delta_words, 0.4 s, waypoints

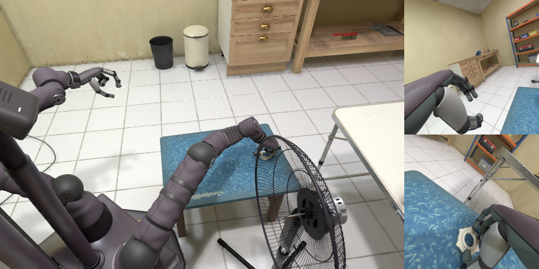R 300 1004 906, 0 100 1, 99 0 13, 28, tips 15 11 122, 15 73 122, 7 35 80, -9 32 70, -22 32 63. L -373 612 925, 54 81 21, -39 47 -79, 34, tips 15 -17 139, 24 -66 140, 6 -66 141, -9 -32 70, -22 -32 62. Camera 1406, -1 69 73, 100 2 0

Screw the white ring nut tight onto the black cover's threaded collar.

R right 0 tipaway 0 close 7t500505500i501495501m500500499r500500500l500500500 L right 0 close 1t500500500i500500500m500501500r500500500l500500500
